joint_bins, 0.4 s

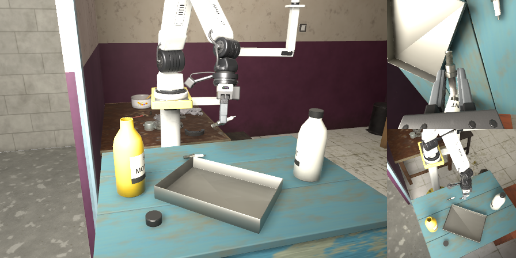R joints -20 17 117 -15 34 -49, 522 122 152, 25 -7 -97, -95 14 -26, 15. Camera 1285 -56 405, -93 12 -34, 12 99 1

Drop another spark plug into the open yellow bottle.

164 98 136 227 111 27 0
